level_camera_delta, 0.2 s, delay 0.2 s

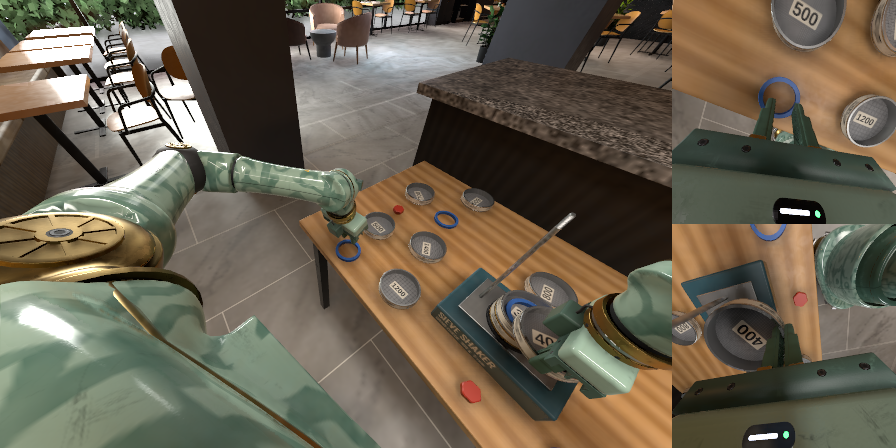R 306 381 70, 0 100 -1, -82 -1 -57, 4. L 38 494 396, 19 96 19, 73 -1 -68, 24. Base. Camera 575, 0 74 67, 100 0 0

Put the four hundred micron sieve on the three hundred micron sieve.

R530510559501500500496 L495502505500500500500 B500500500
